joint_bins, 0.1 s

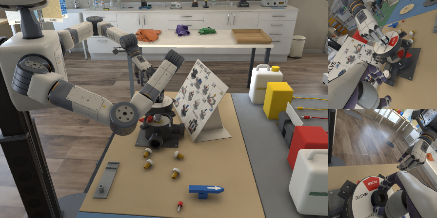R joints 63 22 -48 83 93 -99 -60, 525 -56 1024, 0 -1 -100, -43 90 -1, 36, tips 15 20 124, 24 71 126, 6 72 125, -10 43 56, -22 41 51. L joints 99 59 -103 120 87 -46 8, 480 142 1022, 0 0 -100, -57 82 0, 35, tips 15 -22 124, 23 -71 125, 7 -72 125, -10 -40 66, -21 -40 59. Torso joints 728. Base. Camera 358 -1137 1552, 16 87 -47, 98 -19 -2

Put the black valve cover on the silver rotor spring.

125 128 127 128 126 130 126 56 128 128 128 128 128 128 128 128 128 128 128 128 128 128 128 128 128 128 128 128 128 128 92 128 128 128 128 128 128 128 128 128 128 128 128 128 128 128 128 128 128 128
